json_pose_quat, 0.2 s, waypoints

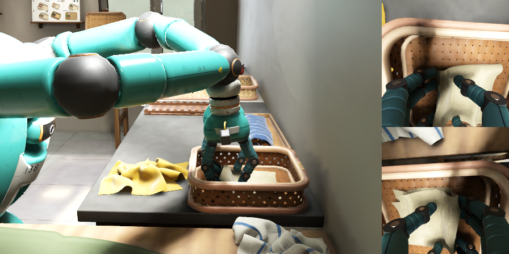R 600 -162 40, 9 0 -100, -100 1 -9, 27, tips 0 -23 145, 12 22 147, -12 22 147. L 597 -70 39, 9 0 -100, 100 -1 9, 27, tips 0 22 146, 12 -21 147, -12 -21 147. Base. Camera 554 -991 391, -4 96 -27, 100 4 0
{"right": {"position": [0.600, -0.162, 0.040], "rotation": [0.032, -0.704, 0.709, -0.034], "gripper": 0.027, "thumb": [0.000, -0.023, 0.145], "index": [0.012, 0.022, 0.147], "middle": [-0.012, 0.022, 0.147]}, "left": {"position": [0.597, -0.070, 0.039], "rotation": [0.032, 0.710, 0.703, 0.030], "gripper": 0.027, "thumb": [0.000, 0.022, 0.146], "index": [0.012, -0.021, 0.147], "middle": [-0.012, -0.021, 0.147]}, "base": [0.000, 0.000, 0.000]}

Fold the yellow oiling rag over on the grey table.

{"right": {"position": [0.600, -0.162, 0.070], "rotation": [0.038, -0.704, 0.708, -0.041], "thumb": [0.000, -0.022, 0.145], "index": [0.012, 0.022, 0.146]}, "left": {"position": [0.597, -0.070, 0.069], "rotation": [0.042, 0.710, 0.702, 0.036], "thumb": [0.000, 0.023, 0.146], "index": [0.012, -0.022, 0.147], "middle": [-0.012, -0.022, 0.147]}, "base": [0.000, 0.001, 0.000]}
